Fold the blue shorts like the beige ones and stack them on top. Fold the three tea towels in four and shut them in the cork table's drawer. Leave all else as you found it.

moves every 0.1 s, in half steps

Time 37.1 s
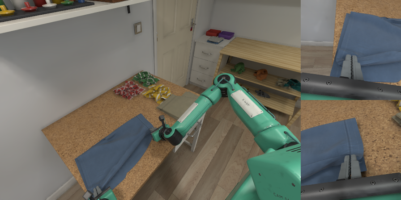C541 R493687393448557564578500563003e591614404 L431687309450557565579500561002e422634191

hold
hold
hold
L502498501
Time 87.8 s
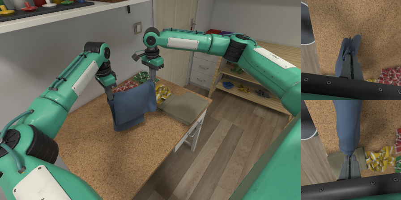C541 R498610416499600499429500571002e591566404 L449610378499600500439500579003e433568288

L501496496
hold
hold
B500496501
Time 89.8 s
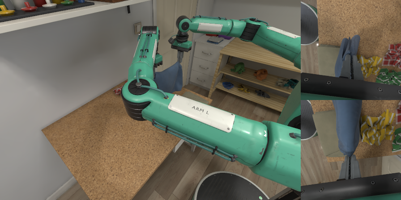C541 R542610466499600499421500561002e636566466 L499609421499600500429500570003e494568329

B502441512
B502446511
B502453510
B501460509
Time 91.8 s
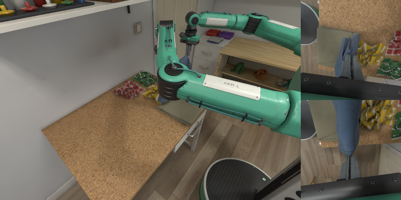C541 R558610487500600499418500557002e651566492 L516610440499600500425500566003e517567348

hold
hold
hold
hold
hold
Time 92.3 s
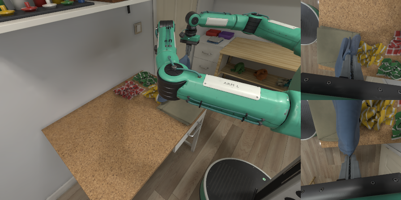C541 R557610487500600499418500557002e651566492 L516610440499600500425500566003e517567348

hold
hold
hold
hold
R487506511503500503500 L487508511501500502500
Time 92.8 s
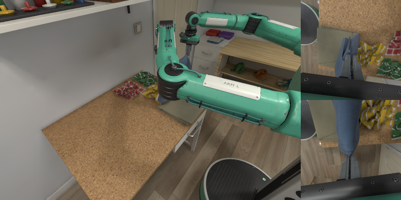C541 R557610487499600500418500557002e651566492 L516610441499600500425500566003e517568348

R473516524505500505500 L473520524505500505500
R473524524505500505500 L473528524505500505500
R481524518505500505500 L481528516505500505500
R492522506507500506500 L490526506506500508500
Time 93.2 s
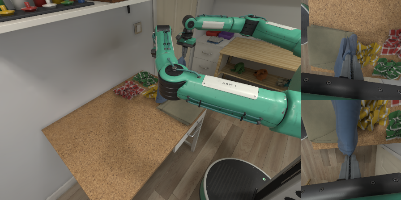C541 R552616492496600503418495557002e648569491 L510616446496600503425495566003e518570351

R501522498508500508500 L498524499508500508500
R505526495508500508500 L503526495508498508500
R505528495508500508500 L506528493508498508500
R505528495508500508500 L505530495508500508500
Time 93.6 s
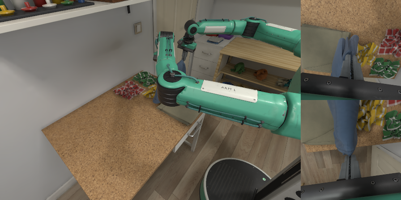C541 R552622491490599509419486556002e651572492 L511622445489599509426486566003e516574348

R506528493506498508500 L503528495508500508500
R508528492508500510500e519514507 L506528491508500510500e494514484
R511528490510500511500e521512508 L509526488508500510500e493512480
R514526487510500511500e519510507 L512524487510500511500e492510481
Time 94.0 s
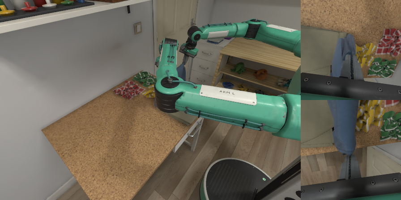C541 R554629490482597515420477555002e656575494 L512629443483597515427477565003e514577343

R517526484510500511500e521516506 L514526485510500511500
R517526482510500511500e523518506 L517526484510500511500e493518480
R519526482510500511500 L519526482510500511500
R521528483508500508500 L517530482510498511500
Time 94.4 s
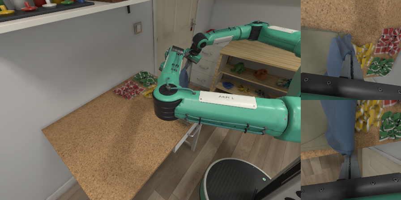C541 R557635487476595521422468553002e662578496 L516635441476595521429468563003e513580338

R519524482508500508500 L517522484510498511500
R520528480508498508500 L520528480508500510500
R522526481508500510500 L518528480508500510500
R522526481508500510500 L518528480508500508500
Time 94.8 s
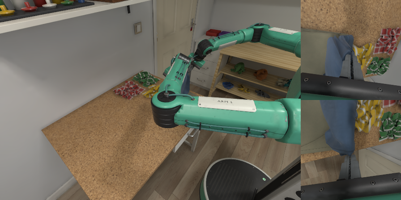C541 R562641483468591527424459551002e667582497 L520641437468591527432458560003e512584334

R522528481508500508500 L520530480508500508500
R522528481509500506500 L520528480508500508500
R522530479508500508500 L520528480506500508500
R522528479508500508500 L522530479506500508500e504546485
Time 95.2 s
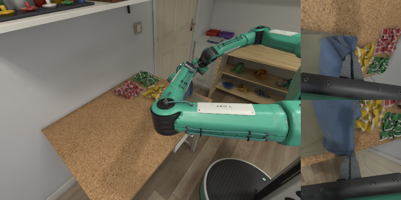C541 R566648479463587532427451548002e671586497 L524648433464588532435452558003e511588330

R524530479506500508500 L522530479508500510500e507562481
R522528479506500508500 L523530477508500510500e509564480
R523528477508500508500 L523528477508500508500e513564481
R525528478508500508500 L523530477508498508500e516564479
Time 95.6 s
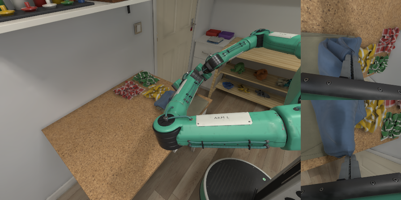C541 R571655475458583537430445545002e675591497 L529655428458583537438444555003e513601325

R525528478506500508500 L523530477506498508500e518562480
R516516486 L514516485
L506504493501500502500
hold
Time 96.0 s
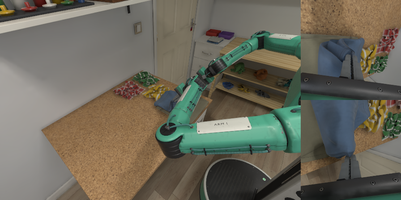C541 R573658473456581538432442544002e677594497 L532658426456581539439441554003e515609322

R501498498502500501500 L501500498
hold
hold
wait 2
R500498500
